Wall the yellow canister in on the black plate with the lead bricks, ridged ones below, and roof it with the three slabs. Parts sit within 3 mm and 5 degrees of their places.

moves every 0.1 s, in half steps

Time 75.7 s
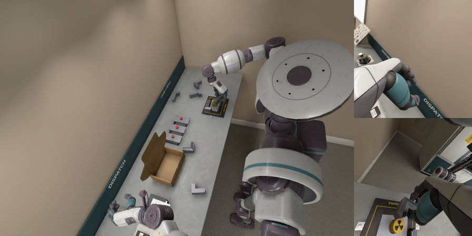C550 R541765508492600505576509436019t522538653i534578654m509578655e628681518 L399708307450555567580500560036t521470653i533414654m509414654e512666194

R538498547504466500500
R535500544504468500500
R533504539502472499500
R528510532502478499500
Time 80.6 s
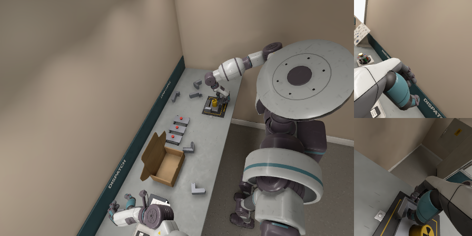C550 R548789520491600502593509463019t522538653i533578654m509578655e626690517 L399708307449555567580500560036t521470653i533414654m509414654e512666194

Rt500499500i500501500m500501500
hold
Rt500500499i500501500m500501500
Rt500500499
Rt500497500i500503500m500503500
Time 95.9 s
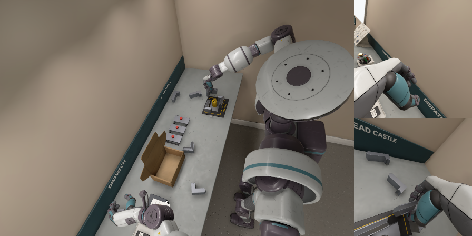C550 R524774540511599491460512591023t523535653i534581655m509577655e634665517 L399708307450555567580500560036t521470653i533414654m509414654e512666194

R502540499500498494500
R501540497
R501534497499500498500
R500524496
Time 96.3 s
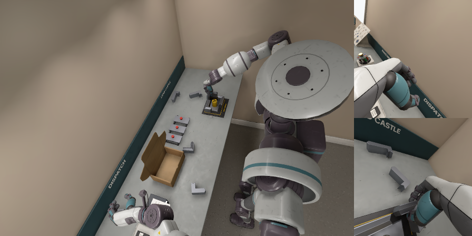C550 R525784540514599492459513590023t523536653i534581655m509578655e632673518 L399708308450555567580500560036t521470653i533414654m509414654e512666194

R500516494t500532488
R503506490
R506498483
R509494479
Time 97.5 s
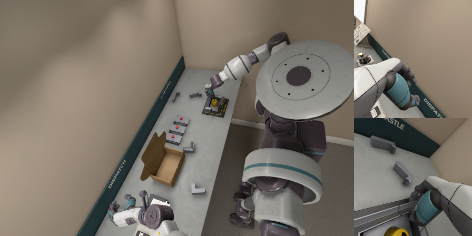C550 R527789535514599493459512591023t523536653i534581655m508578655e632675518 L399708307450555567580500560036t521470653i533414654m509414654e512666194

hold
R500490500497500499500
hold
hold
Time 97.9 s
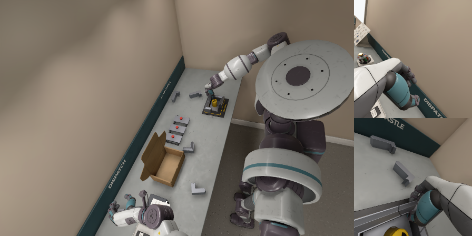C550 R527789535514599492460513591023t523535653i534581655m508578655e632675518 L399708307450555567580500560036t521470653i533414654m509414654e512666194

hold
R499488498
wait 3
Rt499530489i498483494m500486493
R501498497500500500500t499515496i499492498m500493497
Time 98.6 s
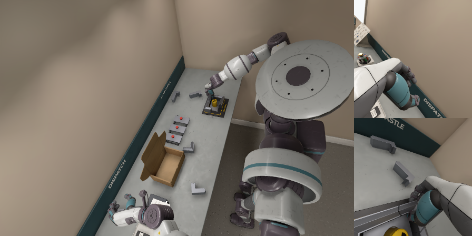C550 R527789535514599492460513591023t523536653i534581655m509578655e632675518 L399708307449555567580500560036t521470653i533414654m509414654e512666194

Rt500499500i499500500m499500500
Ri499501500m500501500
Ri499501500m500501500
Rt500500499
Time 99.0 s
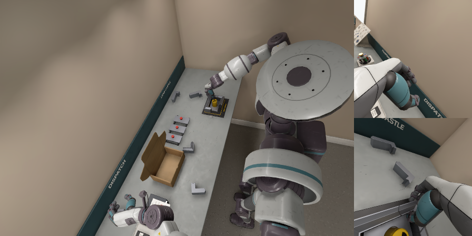C550 R527789535514599493460513591027t523533653i534583655m508580655e632675518 L399708307450555567580500560036t521470653i533414654m509414654e512666194

Rt500499500i500501500m500501500
Rt500495500i500504500m500505500
Rt499491500i499508499m500511499
Rt499493500i499508499m501511499
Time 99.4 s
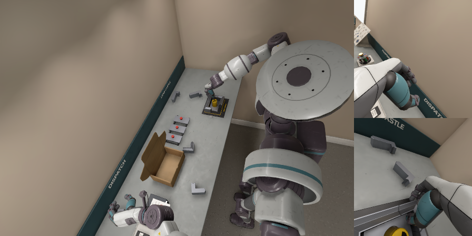C550 R527789535514599492460513591040t522527653i534589655m508587654e632675518 L399708307450555567580500560036t521470653i533414654m509414654e512666194

Rt499497500i499504499m501505499
Ri500499500m501500500
hold
R500494500t500501500
R501484497
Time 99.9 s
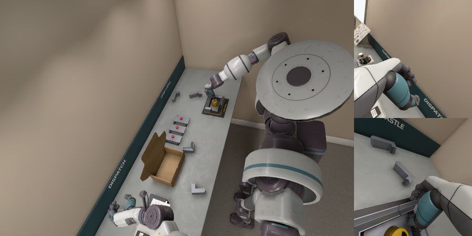C550 R527789535514599492460513591043t522526653i534590654m509589654e632675518 L399708307450555567580500560036t521470653i533414654m509414654e512666194

R501468497
R501450497498498501500
R510444503
R524448512
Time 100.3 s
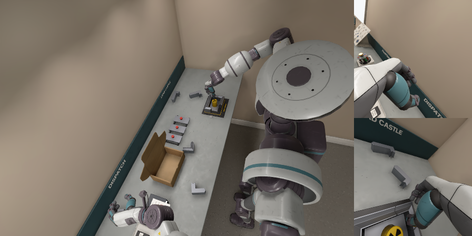C550 R528780535514599492459513590042t522527653i534590654m509589654e633667517 L399708307449555567580500560036t521470653i533414654m509414654e512666194

R534464514
R537480517
R529494512
R514500507
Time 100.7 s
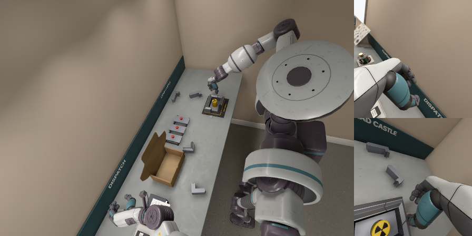C550 R535775538514599492459513590042t522527653i534590654m509589654e636655516 L399708307450555567580500560036t521470653i533414654m509414654e512666194

R503500501
hold
hold
B499499497
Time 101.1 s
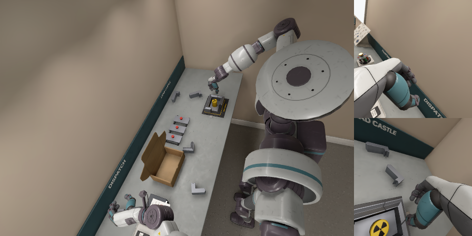C550 R535775538514599492459514590042t522527653i534590654m509589654e636654516 L399708307450555567580500560036t521470653i533414654m509414654e512666194

B498496489
B496492477
B494488465
L504496505500500500500 B492484454
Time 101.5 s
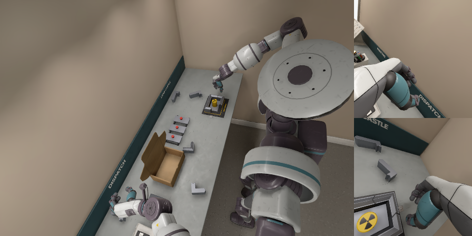C550 R548775542514599491464513592042t522527653i534590654m509589654e648654514 L399709319454555570583500555036t521470653i533414654m509414654e506666200

B490480445
B488478437
B486476430
B485474424
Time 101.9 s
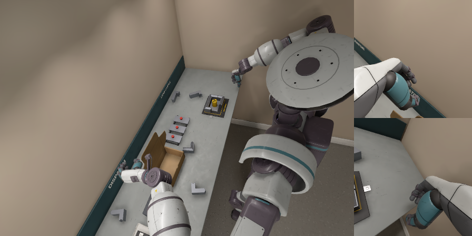C550 R590775552512599488481514597042t522527653i534590654m509589654e683654506 L404708359467555577592500540036t521470653i533414654m509414654e488666222

B484473420
B484472418
B484472418
B484472420
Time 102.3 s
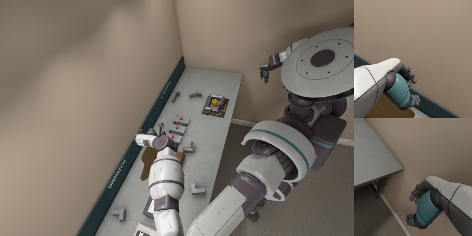C550 R647775552508599486504514599042t522527653i534590654m509589654e727654486 L421708408486555583599500517036t521470653i533414654m509414654e470666255

B485474424
B486475428
B487478434
B489480442
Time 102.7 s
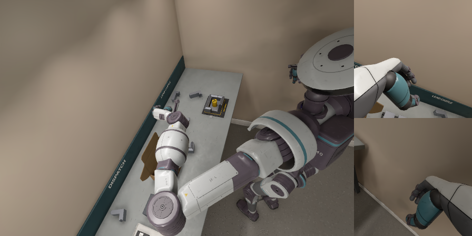C550 R697775540505599485525514596042t522527653i534590654m509589654e761654459 L446708447503555584600500496036t521470653i533414654m509414654e462666288

L497502499 B491483452
B493487463
B495491474
B497495485
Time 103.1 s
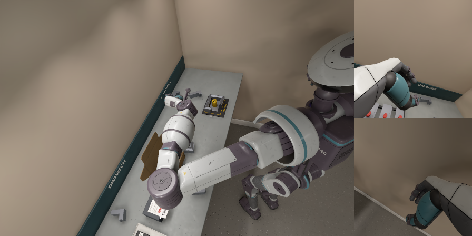C550 R723775530503599484536514592042t522527653i534590654m509589654e777654441 L463708466513555583599500485036t521470653i533414654m509414654e460666306

hold
hold
hold
hold
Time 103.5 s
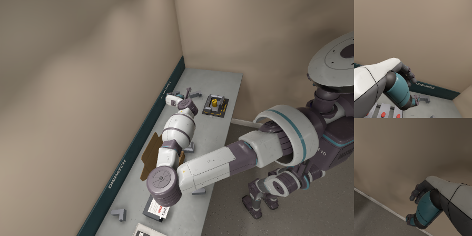C550 R725775528503599484537513592042t522527653i534590654m509589654e778654440 L464708467514555583599500484036t521470653i533414654m509414654e460666307

hold
hold
hold
hold
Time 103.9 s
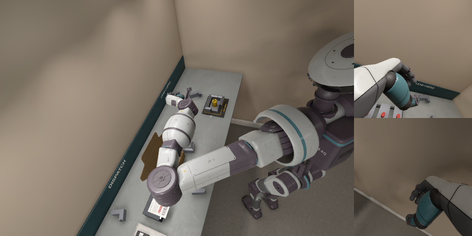C550 R725775528503599484537514592042t522527653i534590654m509589654e778654440 L464708468514555583599500484036t521470653i533414654m509414654e460666307

hold
R483480507505502507500 L504486499498510501500t500504500i500496500m500496500
R467460513508504514500 L511472496494520500500t500506500i500494500m500494500
R454440519513506521500 L520468490492530501500
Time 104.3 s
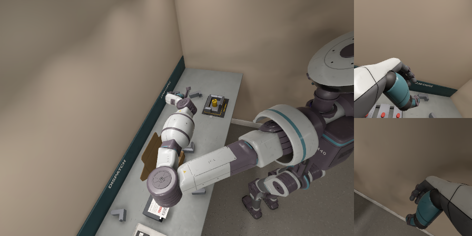C550 R721771530499599487538513592042t522527653i534590654m509589654e778652439 L465705467519556581597500477042t521473653i533411654m509411654e461664305

R447436519515508526500 L529478486492536501500
R441432519518510529500 L531486485493538503500
R440430522518510529500 L532490487493540503500
R440430522518510529500 L534494488493540503500
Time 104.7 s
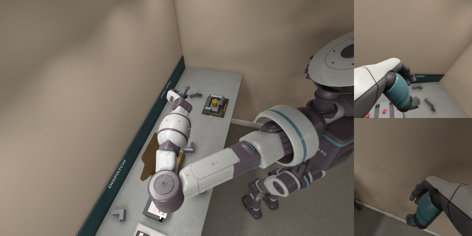C550 R709757534479598499542510590042t522527653i534590654m509589654e779647436 L472702464538561569588500452047t521476653i534408654m509408654e463659300

R440432522519510531500 L536496488491540504500
R440432522521510530500 L536496488491540504500
R442432521521510530500 L536496488493540505500
R439432520520510529500 L536500488493540505500
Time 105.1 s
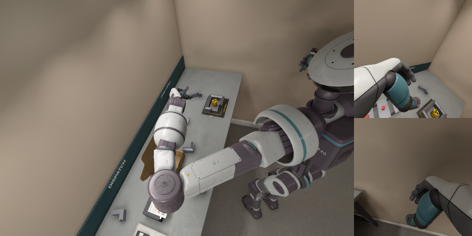C550 R695742540459590515547507588042t522527653i534590654m509589654e780646433 L481702461553567553571499430047t521476653i534408654m509408654e464655299

R440432522522508528500 L536500488493540505500
R438432523522508528500 L539500489494540507500
R438434523523510530500 L537500490494540507500
R437434521523510530500 L539502489494540507500
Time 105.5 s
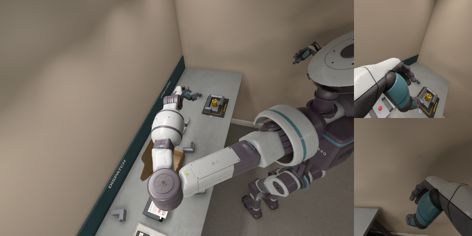C550 R683729544445579529551504586042t522527653i534590654m509589654e780650433 L488702458561571536552498415047t521476653i534408654m509408654e463658302

R437436521524510527500 L538506487494540507500
R440438522523510525500 L535508486497540508500
R445444518520508522500 L535514484497540508500
R455454516513506516500 L532516483497538508500
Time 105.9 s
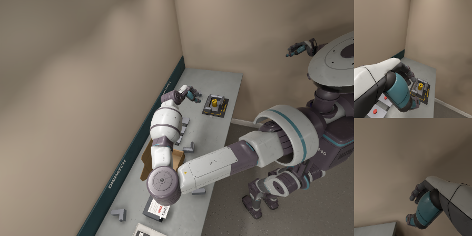C550 R669714549434560545557500582042t522527653i534590654m509589654e780659437 L497704454564576513523498403047t521476653i534408654m509408654e460664307

R465464514508504510500 L529518482497538508500
R480480508 L527522481497540510500
L524526480499540509500
R500500500501500502500 L518530480499538509500
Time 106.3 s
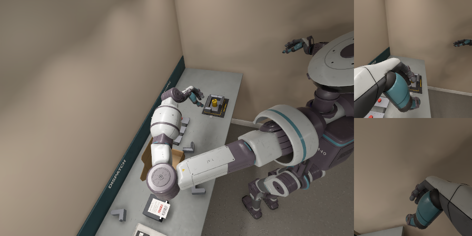C550 R664709551432555549558500581042t522527653i534590654m509589654e779664441 L502709449560580495495497400047t521476653i534408654m509408654e458669313

L515532479499538509500
L511532480499540509500
L508534482499540509500
L506536483501538508500
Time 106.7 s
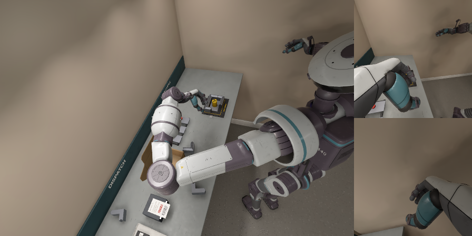C550 R664709551432554549558500581042t522527653i534590654m509589654e779663440 L504715444550584479468496405047t521476653i534408654m509408654e456676320

L503536481501538508500
L501536480504538509500e496522532
L500536483504540509500e496522532
L498536484504540509500
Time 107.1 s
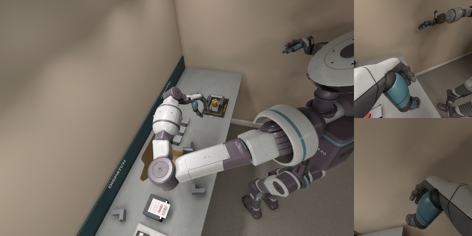C550 R664709551432555549558500581042t522527653i534590654m509589654e779663440 L504723440538587469443495418047t521476653i534408654m509408654e455681325

L498536484503538507500
L497538482505538507500
L497536482505540507500
L494536481505540507500
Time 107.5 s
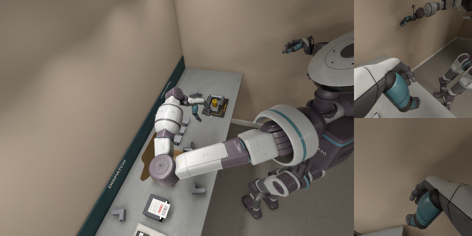C550 R664709551432555549558500581042t522527653i534590654m509589654e779663440 L503731436523590464423494437047t521476653i534408654m509408654e455686331

L497538482507538506500
L497536482507538506500
L496536480507538506500
L496536480509538505500
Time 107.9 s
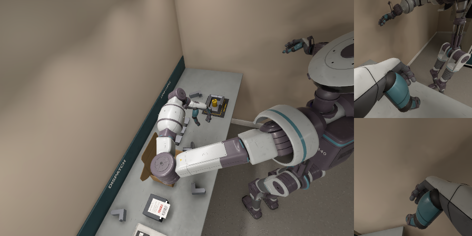C550 R664709551432555549558500581042t522527653i534590654m509589654e779663440 L502738433511593464410494457047t521476653i534408654m509408654e455690335

L496538480509538505500
L496536480508540503500
L494536479508540503500
L494536479508538503500
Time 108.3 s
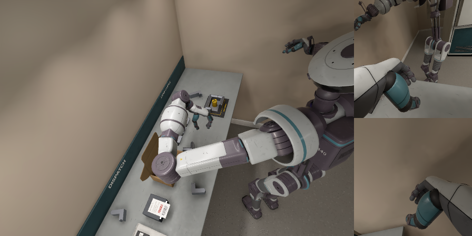C550 R664709551432555549558500581042t522527653i534590654m509589654e779663440 L500747428497595469401493487047t521476653i534408654m509408654e455693337

L494536479509538501500
L496536478509538501500
L494536479509538501500
L492538480509538501500e501502502
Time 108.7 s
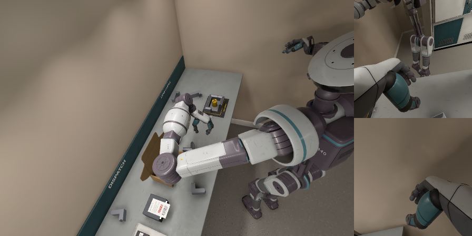C550 R664709551432554549558500581042t522527653i534590654m509589654e779663440 L499754424490597477401492510047t521476653i534408654m509408654e456695336

L490538480508538499500
L488536481508538499500
L488536481508538499500
L486536482507538497500
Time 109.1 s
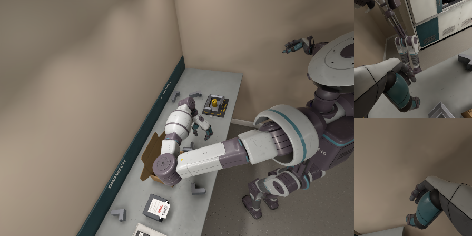C550 R664709551432554549558500581042t522527653i534590654m509589654e779663440 L496763420485598488409491540047t521476653i534408654m509408654e456696336

L483534483507538497500
L479534485507540497500
L475534486507538495500
L470532490507536495500
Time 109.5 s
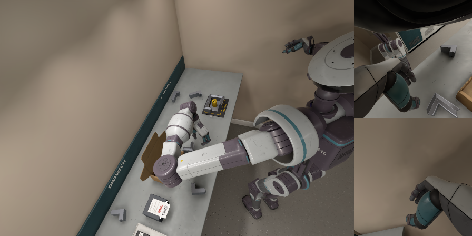C550 R664709551432554549558500581042t522527653i534590654m509589654e779663440 L493769418485599497421490561047t521476653i534408654m509408654e457697334

L466526496507534495500
L464518502505528496500
L464510508503520497500
L475504508502510499500
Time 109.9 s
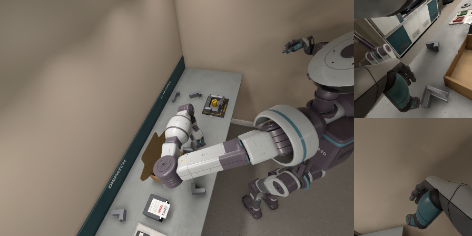C550 R664709551432554549558500581042t522527653i534590654m509589654e779663440 L485774418490599504438490577047t521476653i534408654m509408654e457697334

hold
L500500500
hold
hold
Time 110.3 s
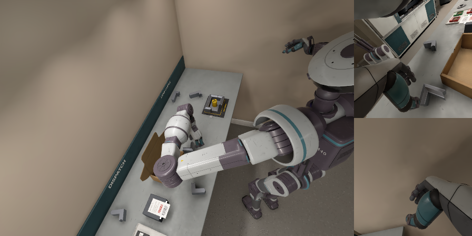C550 R664709551432554549558500581042t522527653i534590654m509589654e779663440 L484775418490599505439490578047t521476653i534408654m509408654e457697334

hold
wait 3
R501502502
hold
hold
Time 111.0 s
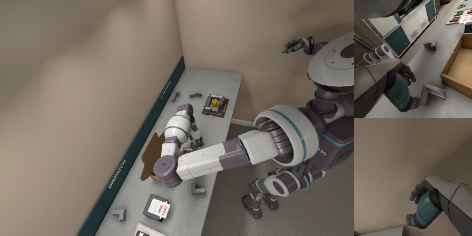C550 R664709551432555549558500581042t522527653i534590654m509589654e779664441 L484775418490599505439490578047t521476653i534408654m509408654e457697334

hold
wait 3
L485506489
L470512480
L464526476
